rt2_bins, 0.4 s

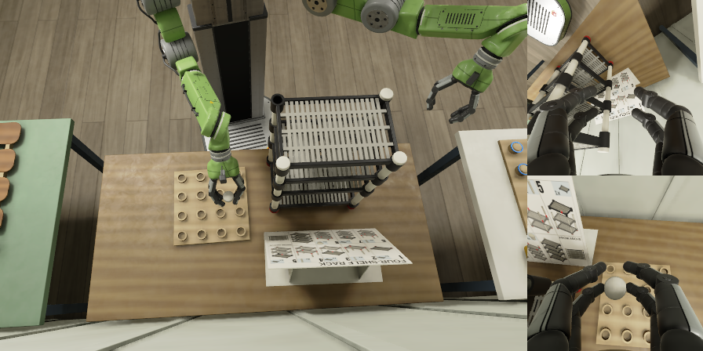R 562 -147 242, 61 -6 -79, -9 -100 0, 23, tips 18 -19 146, 18 19 146, -18 23 148, -18 -23 148. L 511 499 438, 30 -36 -88, 77 63 0, 52, tips 18 34 147, 18 -34 147, -18 -34 147, -18 34 147. Base. Camera 862 -130 1266, -32 10 -94, 24 97 2

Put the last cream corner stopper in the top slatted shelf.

0 103 154 196 127 129 167 209 128 128 128 128 128 128 128 126 127 128 130 127 128 128 128 128 128 128 150 128 128 128 128 128 128 128 128 128 128 128 128 128 128 128
